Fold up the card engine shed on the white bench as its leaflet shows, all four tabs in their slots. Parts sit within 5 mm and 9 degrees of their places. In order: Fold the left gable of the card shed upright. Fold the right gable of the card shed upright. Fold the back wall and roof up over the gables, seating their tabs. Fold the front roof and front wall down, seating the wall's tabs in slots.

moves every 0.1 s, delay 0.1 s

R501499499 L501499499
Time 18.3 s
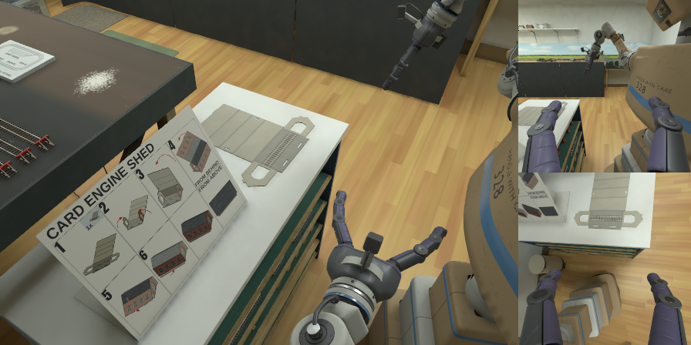C547 R580635456457590496541524588126t500426646i500574647e660579482 L550622339548507587588496452126t500575646i500426647e559639246

B501497501
B502488503
R501499501 B505477505
B508466508
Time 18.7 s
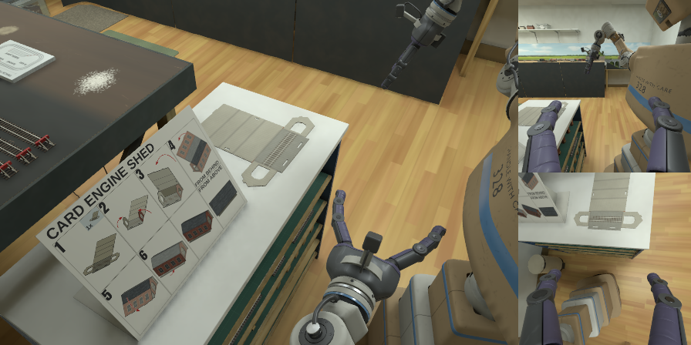C547 R580634457457590496540523589126t500426646i500574647e660579484 L549622340547506588588496453126t500575646i500426647e559639248

B510456510
B512446513
B513440514
B514436515
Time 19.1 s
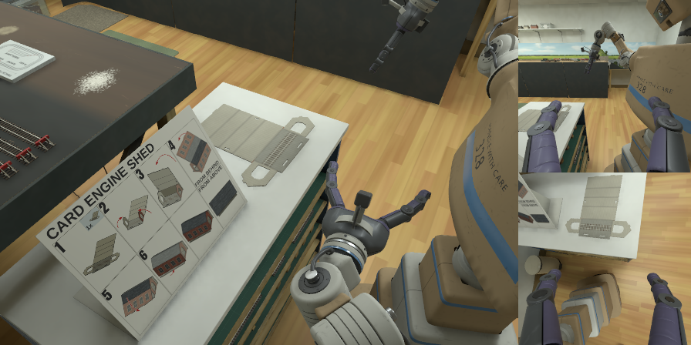C547 R575635477457590494538523590126t500426646i500574647e655580503 L549622359545507589589496455126t500575646i500426647e561639264

B514434515
B515434515
B514438514
B513443513
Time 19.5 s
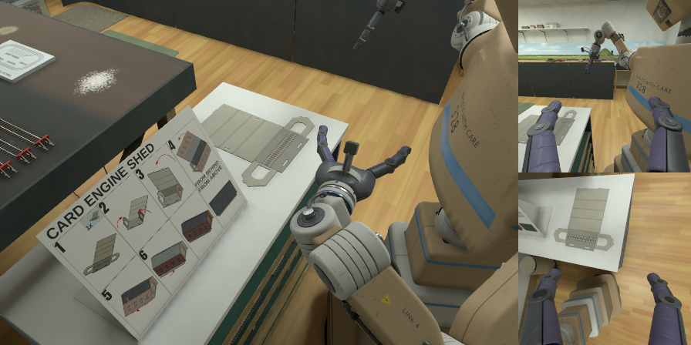C547 R568635503457590492534524591126t500426646i500574647e646579531 L547622384541507591591496459126t500575646i500426647e563639289

B511449512
B509457511
B507468508
B504480504
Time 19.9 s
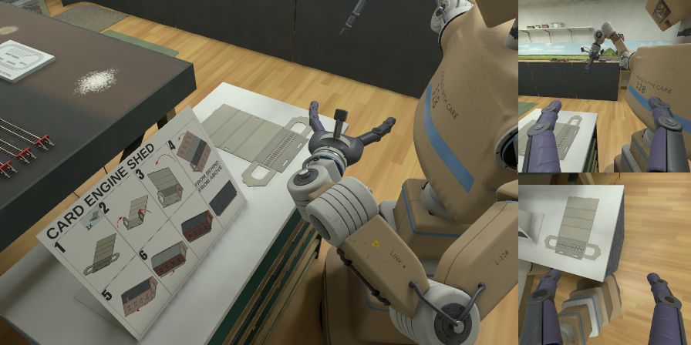C547 R562635521458590491530524592126t500426646i500574647e639579554 L545622402538507592593496463126t500575646i500426647e564639308

hold
hold
hold
hold
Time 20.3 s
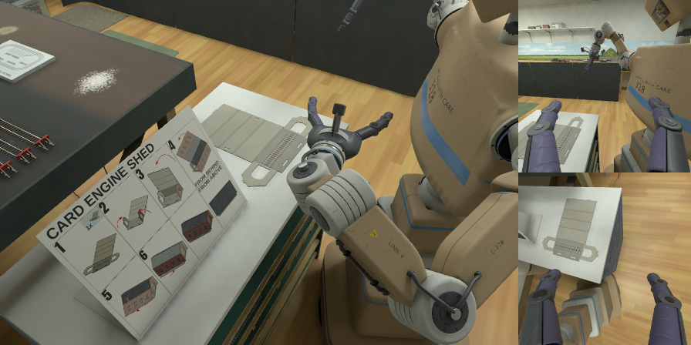C547 R561635523458590491530523592126t500426646i500574647e637579559 L544622403537507593593496463126t500575646i500426647e565639313

hold
hold
hold
hold
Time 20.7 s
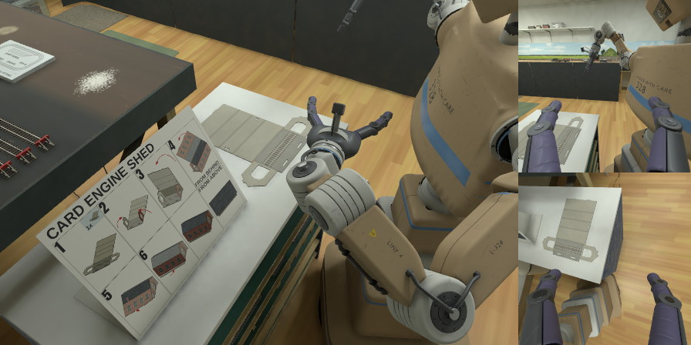C547 R561635524458590491530524592126t500426646i500574647e637579559 L544622404537507593593496463126t500575646i500426647e564639313

hold
Rt500495498i500505498
Rt500486492i500515493
Rt500478485i500523486
Rt500478483i500524484
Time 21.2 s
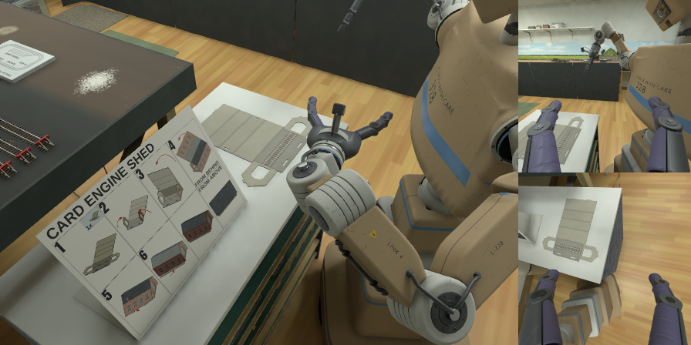C547 R561635524458590491530524592126t500421644i500578645e637579559 L544622404537507593593496463126t500575646i500426647e564639313

Rt500485487
Rt500493493
Ri500503497
hold
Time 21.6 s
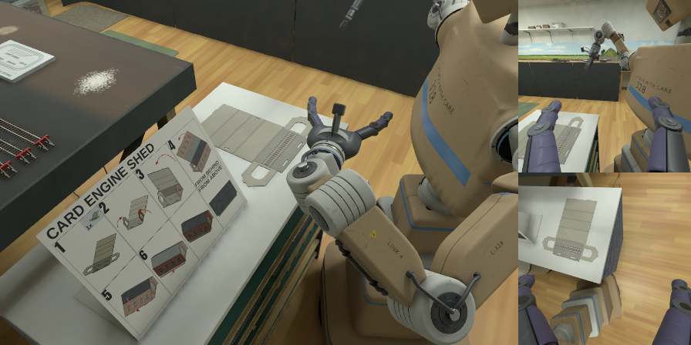C547 R561635524458590491530524592126t500399627i500601630e637579559 L544622404537507593593496463126t500575646i500426647e564639313

hold
R499498500498501501500
R494497501495505502500
R488496503489510503500
R481495505483515505500
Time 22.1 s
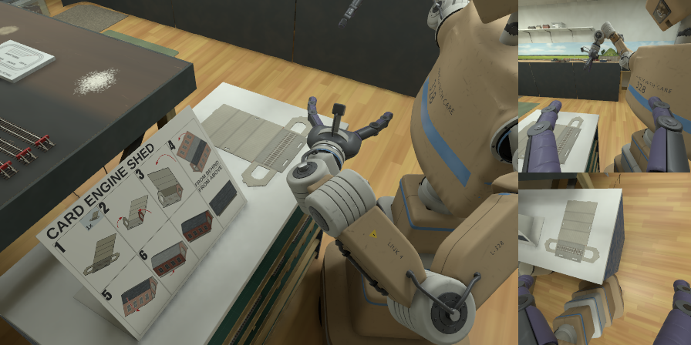C547 R559634524456589489532527591126t500399626i500602629e637581560 L544622404537507593593496463126t500575646i500426647e564639313

R473494508477520506500e493529515
R468496511473523505500e490533515
R461500514467528503500e484541517
R456507516463531500500
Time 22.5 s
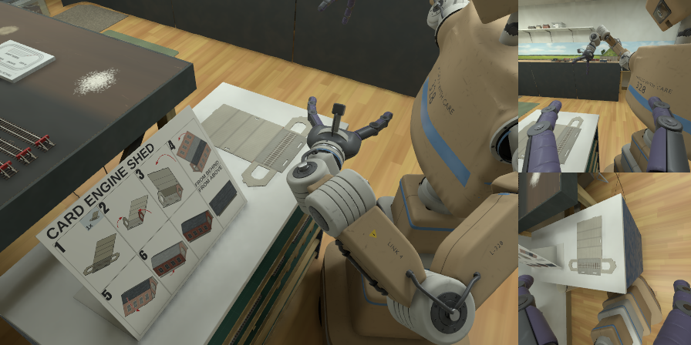C547 R548633527446581475551554567126t500398626i500602629e634592566 L544622404537507593593496463126t500575646i500426647e564639313

R451516515461532497500e469553513
R448527511461532492500e462556507
R446537502462531487500e455552500
R445547491464530483500e448547493
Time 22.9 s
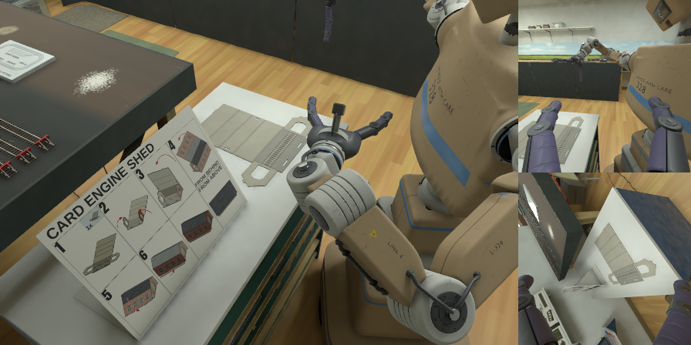C547 R527639532436566460572570501126t500398626i500602629e621613571 L544622404537507593593496463126t500575646i500426647e564639313

R444555478467529479500e443543485
R449558466473526477500e440537477
R454559455479523476500e438528470
R461557449485521476500e440521464
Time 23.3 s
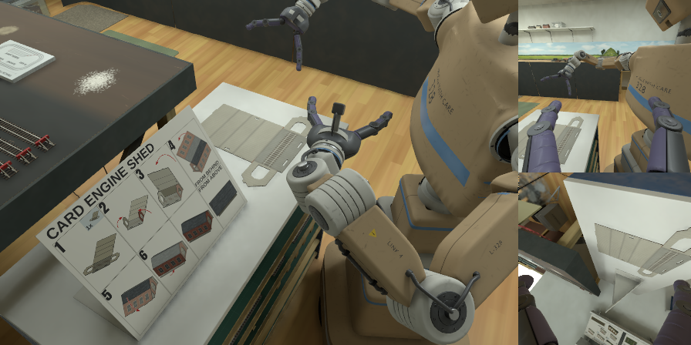C547 R505662524439565455576533444126t500398626i500602629e598631565 L544622404537507593593496463126t500575646i500426647e564639313

R468550448492519478500e445512461
R475544449497518480500e449506458
R481534456501516484500e456501458
R485527463504514487500e462496459
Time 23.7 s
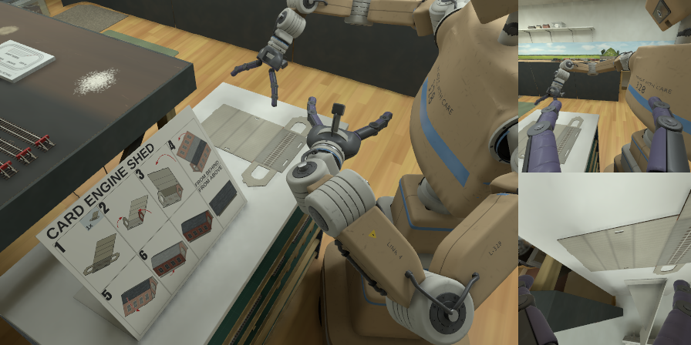C547 R491684504450577459563500422126t500398626i500602629e576637550 L544622404537507593593496463126t500575646i500426647e564640313

R488520470506512491500e469494463
R491513479506510494500e477494469
R494508485505508496500e483494475
R497504491504505498500e489495483
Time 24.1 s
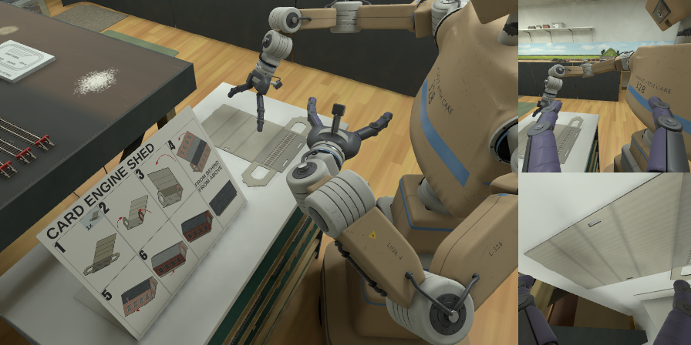C547 R485694491457586473548497412126t500398626i500602629e563635535 L544622404537507593593496463126t500575646i500426647e564640313

R499501496
hold
hold
hold
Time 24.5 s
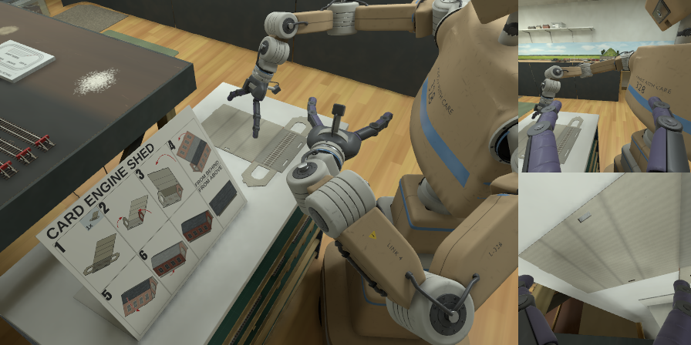C547 R484696489457588478544499410126t500398626i500602629e560634531 L544622404537507593593496463126t500575646i500426647e564640313

hold
hold
R503497500
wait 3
L487510513506494513500
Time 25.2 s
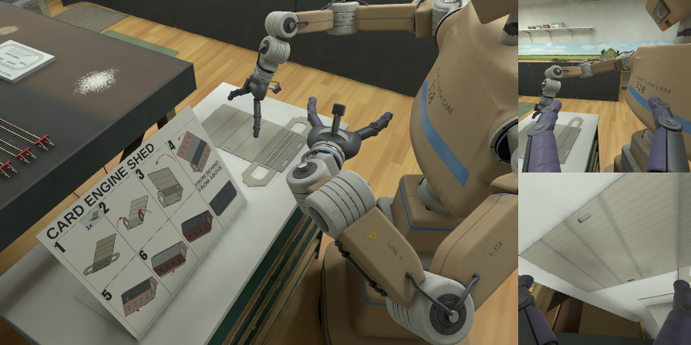C547 R484696489457588478544499410126t500398626i500602629e561634531 L544622404537507593593496463126t500575646i500426647e564640313

L472521525511488526500
L465527529511485532500
L465527527509483532500
L466527524507482532500
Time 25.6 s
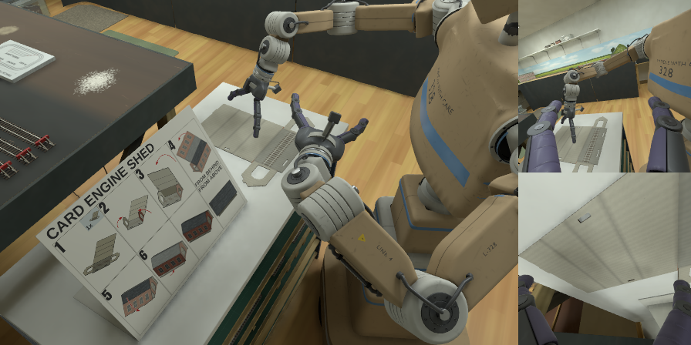C547 R484696489457588478544499410126t500398626i500602629e561634531 L534629412523505597593527476126t500575646i500426647e565644316

L466528522505481532500
L467530519502481530500
L469531515499481529500
L471532512496481528500
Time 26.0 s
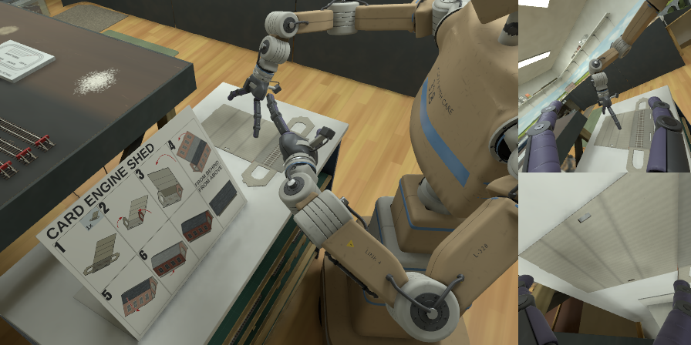C547 R484696489457588478544499410126t500398626i500602629e561634531 L519641421497502600575566501126t500575646i500426647e567653319

L473531509494482525500
L475533507492482523500
L478533504490483522500
L482532501488484520500
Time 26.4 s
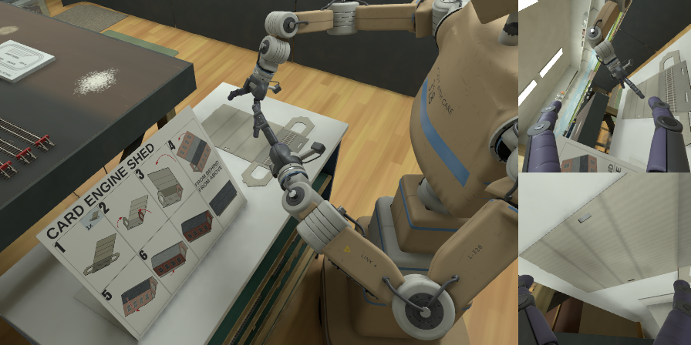C547 R484696489457588478544499410126t500398626i500602629e561634531 L506655425471504596544589510126t500575646i500426647e570660322

L485531499488485517500
L488531498487486514500
L490528497487488512500e505508505
L493524497488491509500
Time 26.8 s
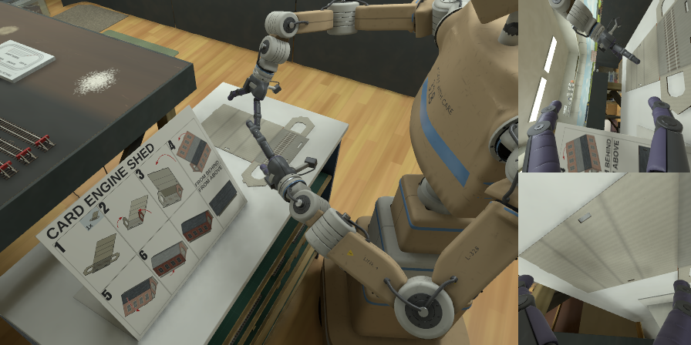C547 R484696489457588478544499410126t500398626i500602629e561634531 L498669425450510586519598500126t500575646i500426647e574666325

L496519496491493507500
L499510498495496504500
L500502499
hold
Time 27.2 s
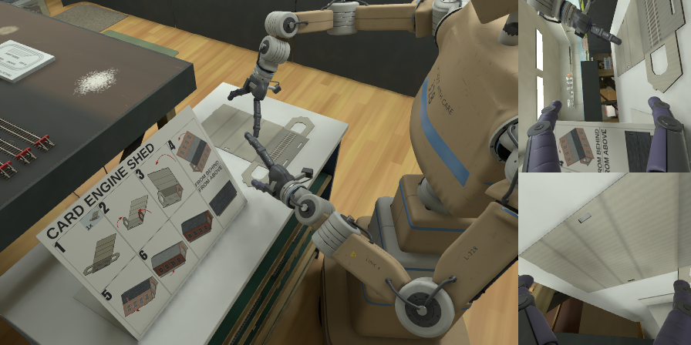C547 R484696489457588478544499410126t500398626i500602629e561634531 L496677423441515579509599488126t500575646i500426647e576668326

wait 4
L502497500
hold
hold
hold
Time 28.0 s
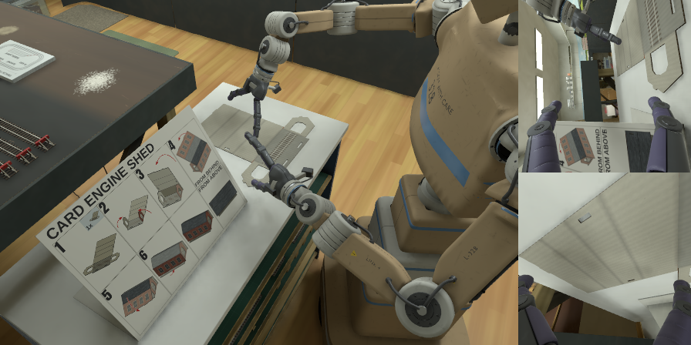C547 R484696489457588478544499410126t500398626i500602629e561634531 L496677423440516579510599488126t500575646i500426647e576668326

R500508501500501500500 L500501500
R499518501500502500500 L500503500
R499522501 L500504500
R501518500 L500504500
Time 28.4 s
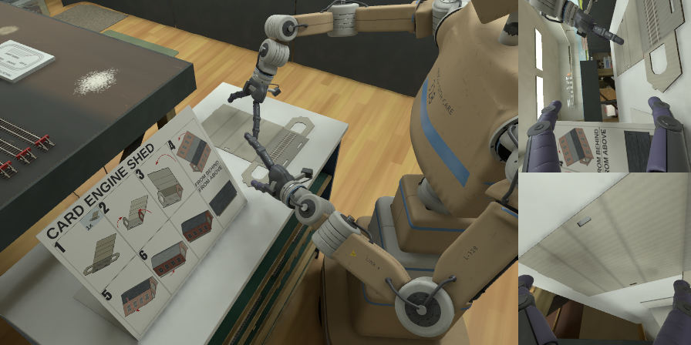C547 R484699489457588478543499410126t500398626i500602629e561636530 L496678423440516579509599488126t500575646i500426647e576668326

R502513500500500501500 L500504501
R502509500 L500503501
R501505500 L500502501
R501504499 L500502500
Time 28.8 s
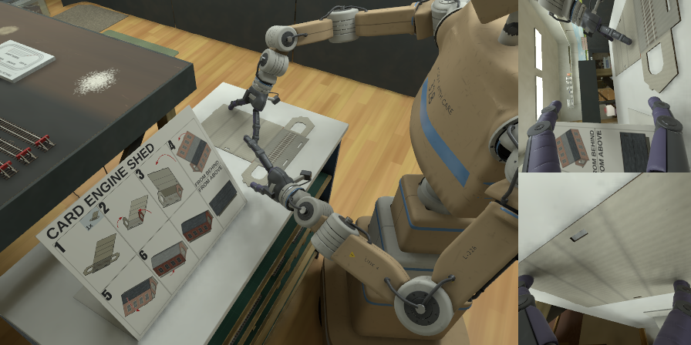C547 R483706489456587479542499409126t500398626i500602629e562639530 L495680424440516579510599488126t500575646i500426647e576669327

R501503499
R502504500
hold
hold
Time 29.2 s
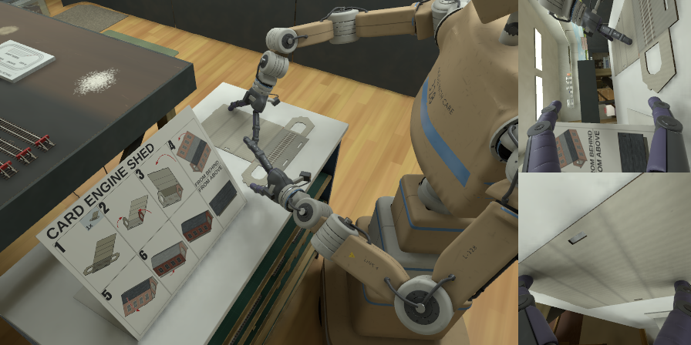C547 R483707489456587479542499409126t500398626i500603628e562639530 L495681424440516579509599488126t500575646i500426647e576669328

hold
L501503502
L502508503
L502510503
Ri500499501 L501509502
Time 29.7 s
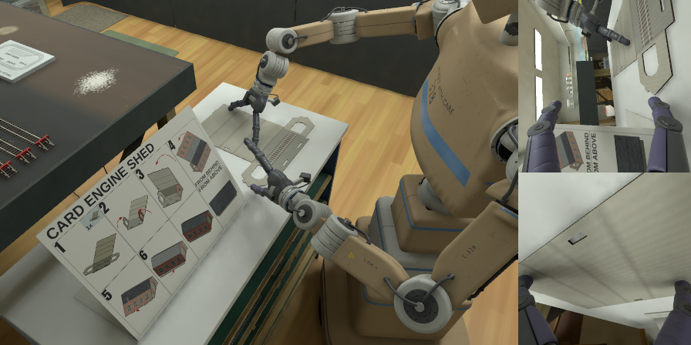C547 R483707489456587479542500409126t500398626i500603628e562640530 L495683425441516579510599488126t500575646i500426647e576670328

L501505503
Rt500501500 L501502503
Ri500498501 L501500504
L501499506
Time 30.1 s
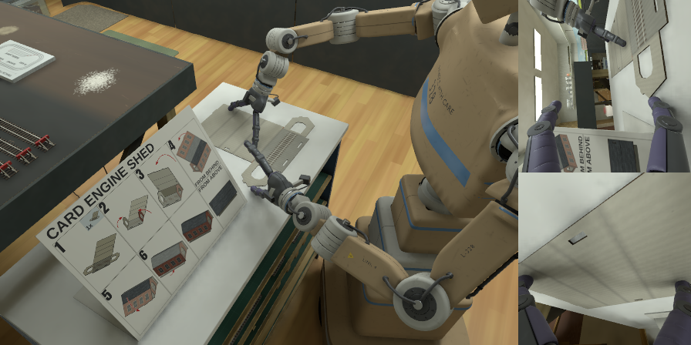C547 R483707489456587479542500409126t500398626i500603628e562640530 L495686426440516579509599488126t500575646i500426647e577671330

Rt500501500 L500499507
L500499506
Ri500499501 L501498504
hold
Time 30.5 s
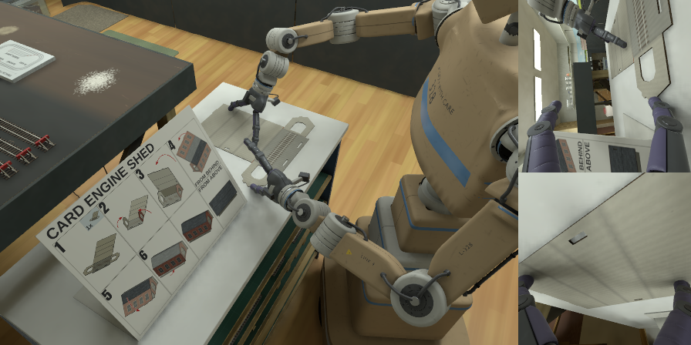C547 R483707489456587479542500409126t500399626i500602629e562639530 L495686428440516579510599487126t500575646i500426647e576671332

L501497501502501500500
Rt500500501 L502496499505501500500
Rt500499500 L502494498507500500500
Ri500497502 L502493497507500501500t500498501
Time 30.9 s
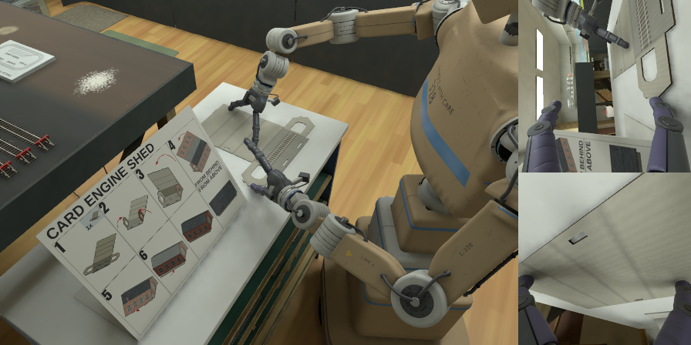C547 R483707489456587479542500409126t500398626i500603628e562639530 L495685427441513580509599491126t500576645i500426647e576671332

L502491497507500501500t500497501
Rt500501501 L502490498506500500500
L502490500504500500500t500496501
L502489503t500497501
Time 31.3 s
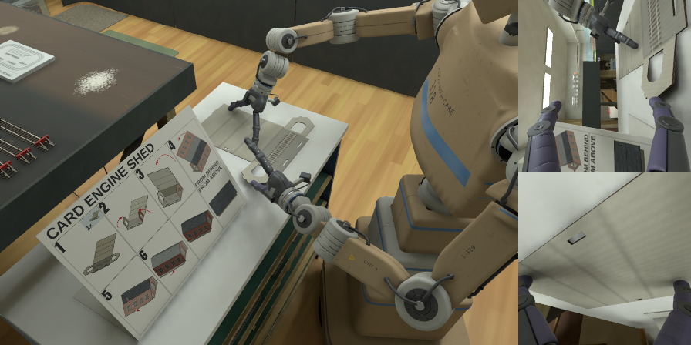C547 R483707489456587479542499409126t500397626i500602629e562639530 L495682426441507580509600498126t500575646i500426647e578672331

Rt500502501 L502487505499500500500
Ri500499501 L503486508497500500500t500497502
L503486509497500500500
Rt500502501 L503487508496500500500t500500501
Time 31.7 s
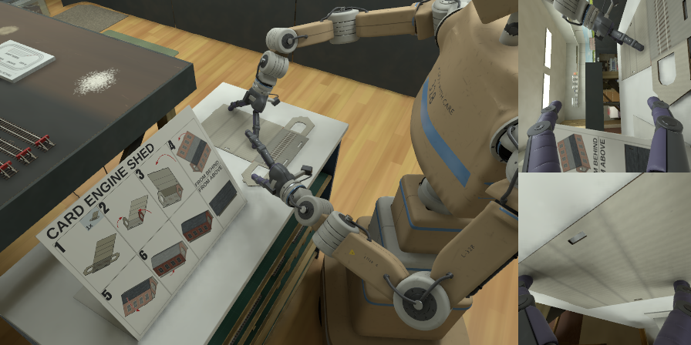C547 R483707489456587479542499409126t500398626i500602628e562639530 L496677428441509580509600495126t500573647i500426647e577671331

L504487509494500500500t500502499
L504488509494500500500
L503492506496500500500
L502497501
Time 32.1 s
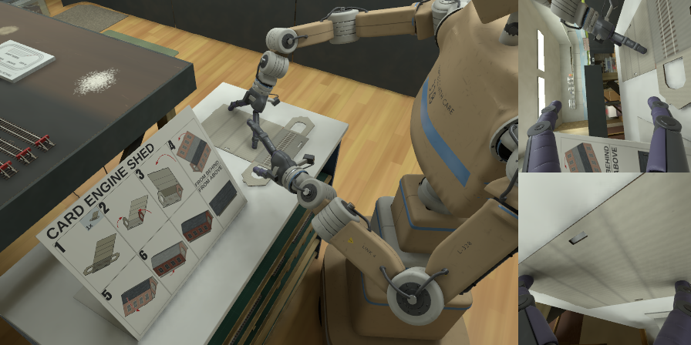C547 R483707489456587479542500409126t500399626i500603628e562639530 L497673432441515579509599488126t500574646i500426647e574669332

Ri500497502 L499506495
L497513491
L496515488
L497514487
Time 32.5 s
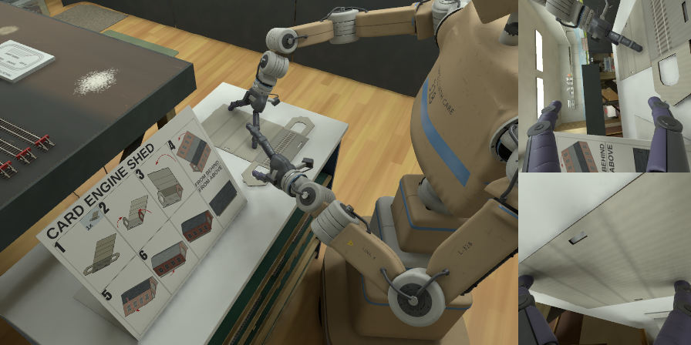C547 R483707489456587479542500409126t500399626i500602628e562639530 L496676430441516579509599487126t500575646i500426647e574669331

L499516488
Rt500501501 L499517490
L500512495
L501505498
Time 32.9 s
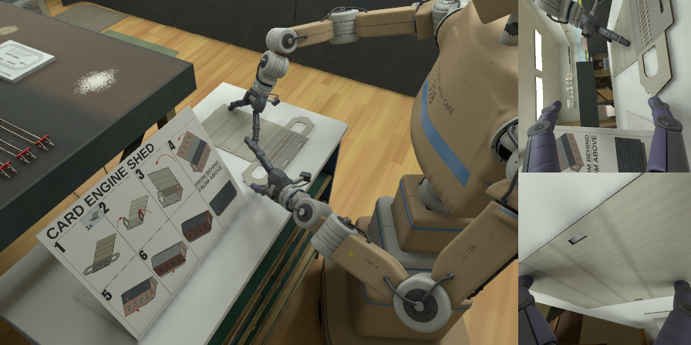C547 R483707489456587479542499409126t500398626i500602629e562639530 L495683425441515579509599488126t500575646i500426647e576670329

L501501500
hold
hold
hold
L500501501
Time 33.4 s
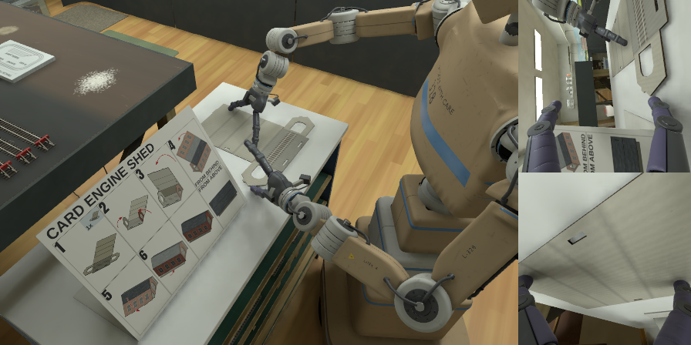C547 R483707489456587479542499409126t500398626i500602629e562639530 L495684425441515579509599487126t500575646i500426647e577671329

L499503502
Rt500502501 L499503503
L500502503
L501501504
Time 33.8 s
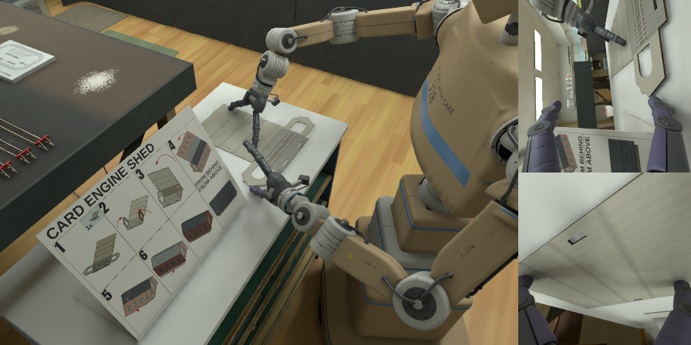C547 R483707489456587479542499409126t500398626i500602629e562639530 L495686426441515579509599488126t500575646i500426647e577671330

Ri500499501 L501500506
L501499507
L501499507e495498504
L501499505
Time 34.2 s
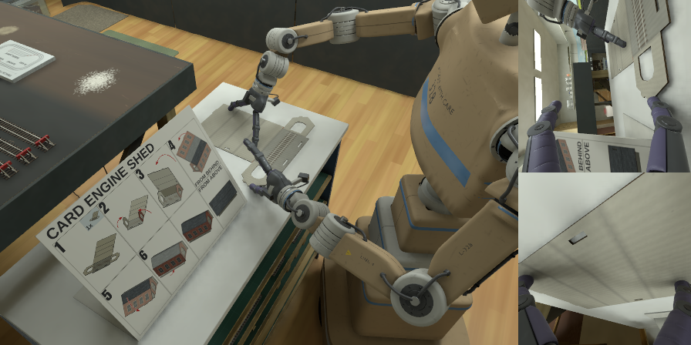C547 R483707489456587479542500409126t500399626i500603628e562639530 L494686428441516579509599487126t500574646i500426647e576672332

Lt500501499
L501499503
Ri500497502
Rt500501501 Lt500501500
hold
Lt500501500
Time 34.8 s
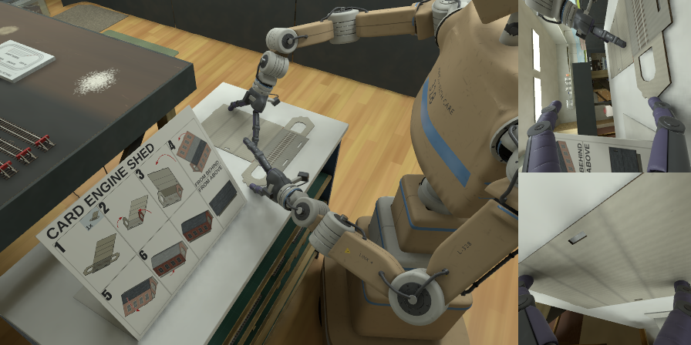C547 R483707489456587479542499409126t500398626i500602629e562639530 L494686428440516579509599486126t500574646i500426647e575671332

L501498502502500500500
L501497501503500500500
L501497500505500500500t500501500
L502496499506501500500
L502495498506501500500
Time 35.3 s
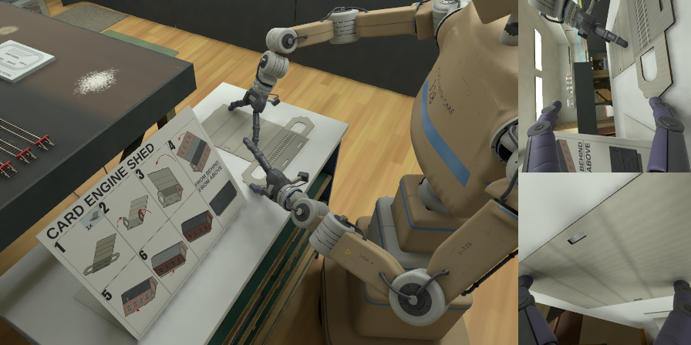C547 R483707489456587479542499409126t500398626i500602629e562639530 L494685428440514579509599489126t500576645i500426647e575671332

L502494498506500500500t500498501
L502493499506500500500
Rt500502502i500499501 L502491499506500500500
L503489500t500497501
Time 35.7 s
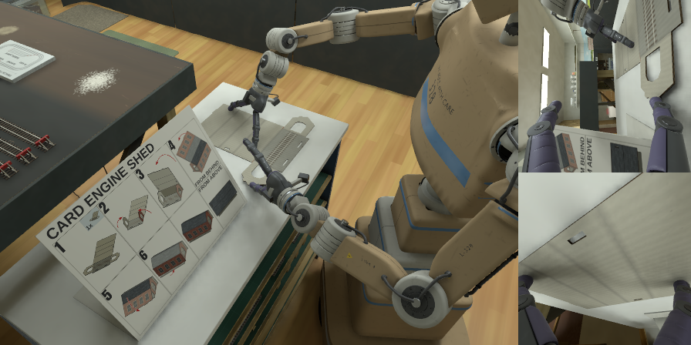C547 R483707489456587479542499409126t500398626i500602629e562639530 L494684427441509580509600496126t500577645i500426647e577672332

L503487503
L503486505500500500500t500497501
Rt500503502 L503486507498500500500
L504486509496500500500
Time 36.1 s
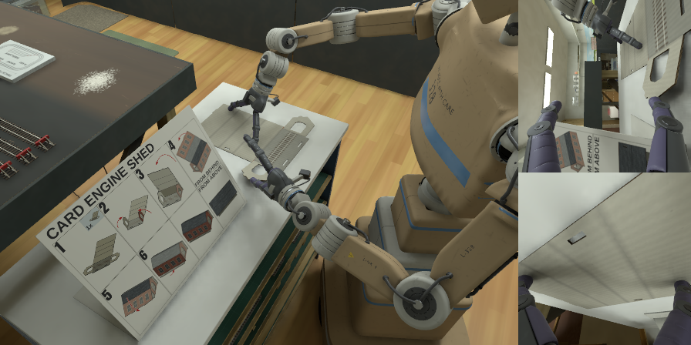C547 R483707489456587479542499409126t500398626i500603628e562639530 L495680427440507580509600498126t500575646i500426647e577672331

L504486510496500500500
L504487510495501500500
L505487511494501500500
Ri500497502 L504491508
